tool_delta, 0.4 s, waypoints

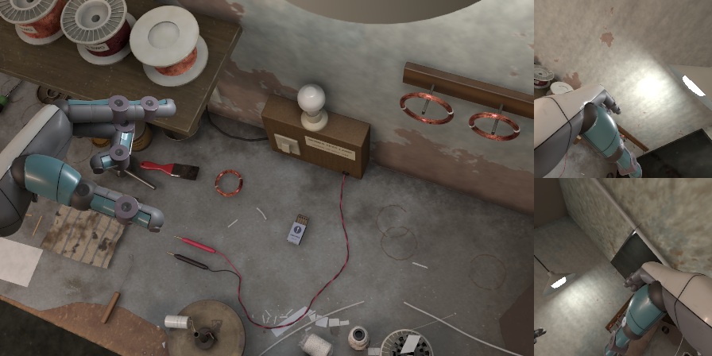R -58 626 -252, -10 17 98, 97 -21 14, 119, tips 21 -14 152, 30 130 154, 6 130 155. L -196 542 245, 95 30 -2, 2 -13 -99, 77, tips 22 11 153, 21 -119 156, 8 -54 93. Camera 1417, -13 92 37, 99 14 0

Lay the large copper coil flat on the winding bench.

R499501500500500500500 L479505533493512471478t500482501i500513499m500500500
